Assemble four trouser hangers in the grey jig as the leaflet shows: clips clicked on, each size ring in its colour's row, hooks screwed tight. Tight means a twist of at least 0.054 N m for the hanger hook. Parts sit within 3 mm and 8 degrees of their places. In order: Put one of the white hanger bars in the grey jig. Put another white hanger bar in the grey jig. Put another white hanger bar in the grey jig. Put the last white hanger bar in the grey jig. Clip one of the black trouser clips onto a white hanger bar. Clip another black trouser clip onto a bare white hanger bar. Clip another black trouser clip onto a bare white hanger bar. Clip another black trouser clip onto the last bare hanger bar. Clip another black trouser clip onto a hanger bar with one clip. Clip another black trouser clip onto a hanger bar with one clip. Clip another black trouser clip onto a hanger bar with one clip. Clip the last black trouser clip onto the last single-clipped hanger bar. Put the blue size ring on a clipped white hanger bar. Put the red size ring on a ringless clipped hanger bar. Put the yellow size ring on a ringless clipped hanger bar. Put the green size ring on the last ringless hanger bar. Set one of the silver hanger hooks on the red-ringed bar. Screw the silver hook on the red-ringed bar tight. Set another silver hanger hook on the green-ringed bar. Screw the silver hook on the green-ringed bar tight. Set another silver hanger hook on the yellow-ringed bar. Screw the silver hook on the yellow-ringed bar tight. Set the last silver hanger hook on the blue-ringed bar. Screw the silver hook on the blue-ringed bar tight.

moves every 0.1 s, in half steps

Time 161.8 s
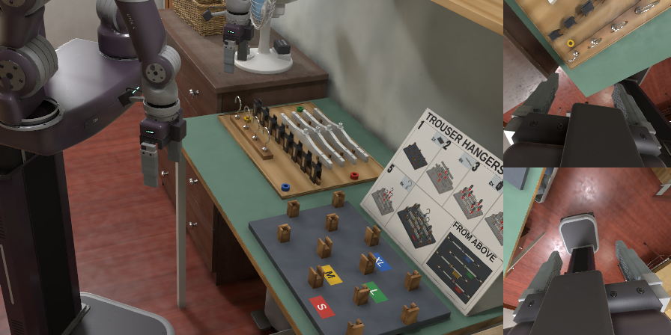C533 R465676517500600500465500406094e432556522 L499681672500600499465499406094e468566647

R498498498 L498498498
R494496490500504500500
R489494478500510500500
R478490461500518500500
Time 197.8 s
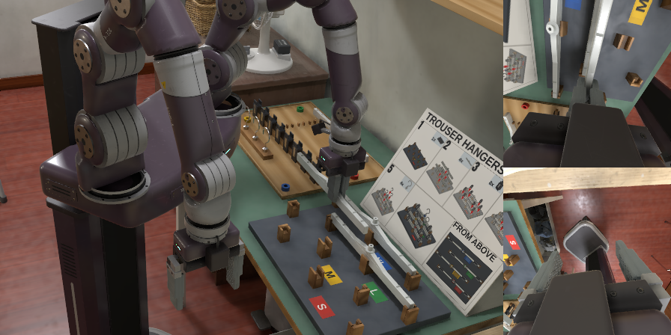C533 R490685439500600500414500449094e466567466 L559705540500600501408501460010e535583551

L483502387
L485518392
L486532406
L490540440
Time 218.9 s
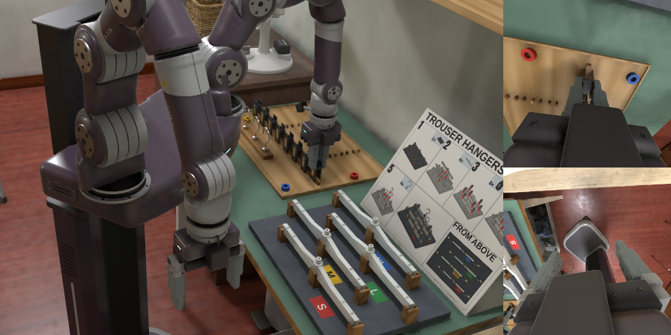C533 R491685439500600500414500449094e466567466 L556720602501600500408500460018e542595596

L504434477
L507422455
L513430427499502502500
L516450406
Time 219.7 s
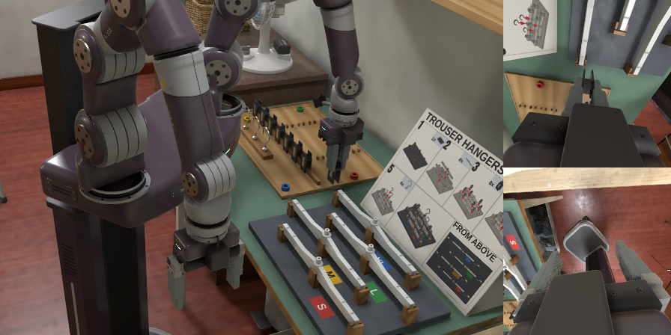C533 R490685439500600500414500449094e466567466 L563702568500600501408500461018e535580571

L516494387
L514494386
L512492387
L507492387
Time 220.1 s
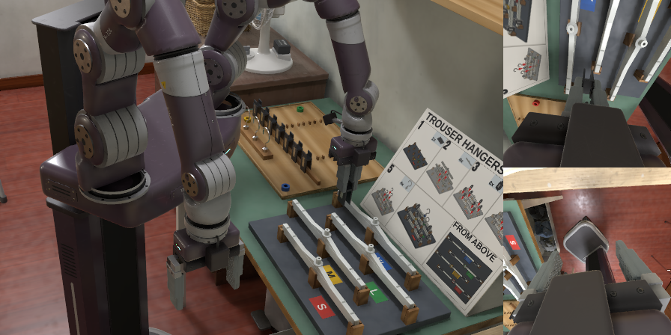C533 R490685439500600500414500449094e466567466 L566701547500600501408500461018e535581557

L503492387
L498494387
L496494386
L492494387
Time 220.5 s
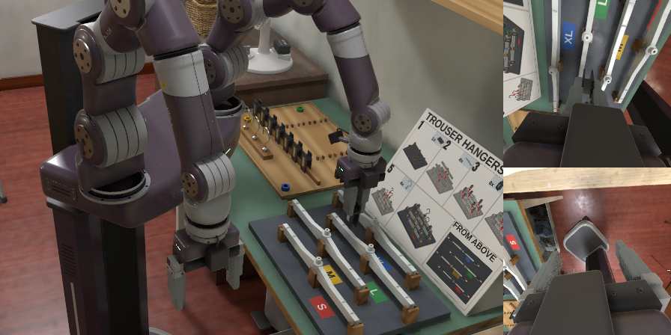C533 R490685439500600500414500449094e466567466 L566699520500600501408500461018e534584544

L488494387
L485494388
L482494389
L482494389
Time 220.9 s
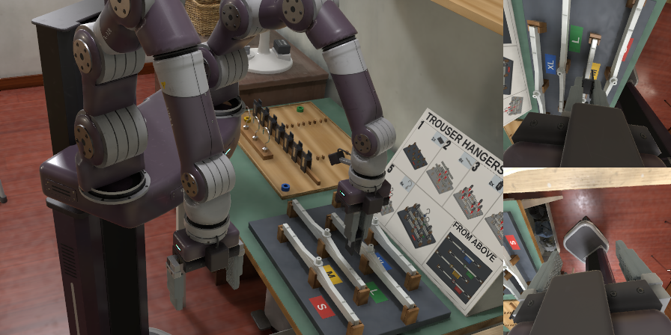C533 R490685439500600500414500449094e466567467 L562698497500600501408500461018e531588532

L480494388497502501500
L480498390
L482510395
L483522407
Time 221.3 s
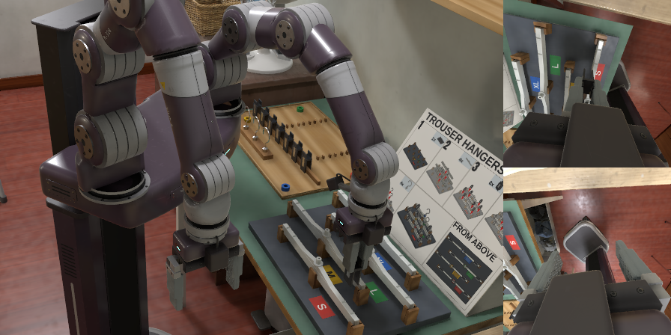C533 R490685439500600500414500449094e466567467 L558699474499600501408499462018e528597520

L489530438
L493530471
L495518491
hold
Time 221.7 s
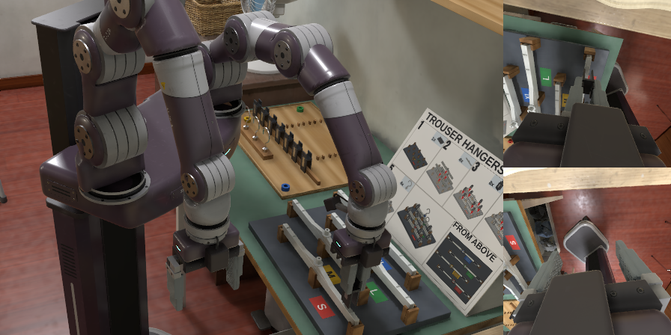C533 R490685439500600500414500449094e466567467 L557704467499600500408499462018e528604514

L499500502
L499500502
hold
hold
L500498504
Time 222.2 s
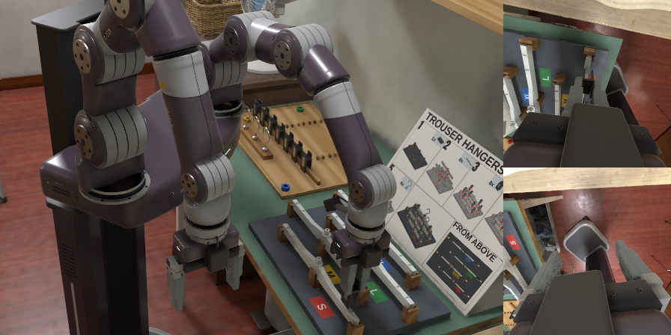C533 R490685439500600500414500449094e466567466 L557705467499600500408499462018e528604514

L499498506
hold
hold
hold
L499506502
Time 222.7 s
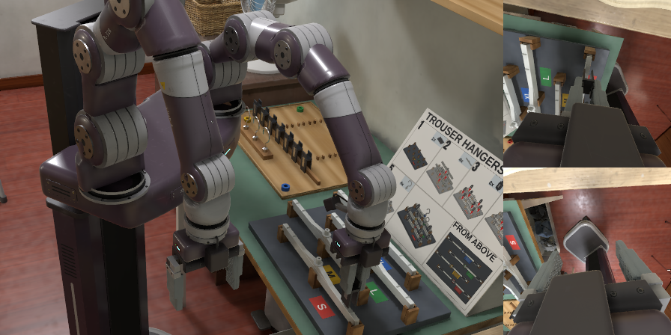C533 R490685439500600500414500449094e466567466 L557705468499600500408499462018e528604514

L499514502501498498500
L499516502
L501516503
L501520503
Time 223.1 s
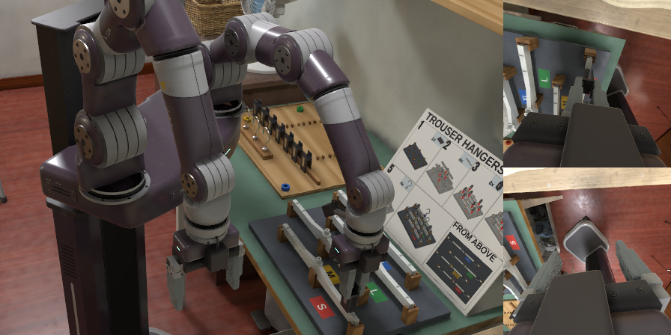C533 R490685439500600500414500449094e466567466 L557708468500600501408500461018e529607513

L499524502
L499528502
L499528502
L498526504
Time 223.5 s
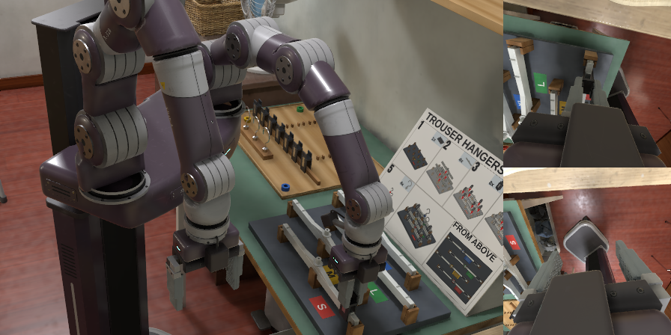C533 R490685439500600500414500449094e466567466 L557714468500600501408500461018e529611512

L499520502
L499516502
L499512502
L499508502
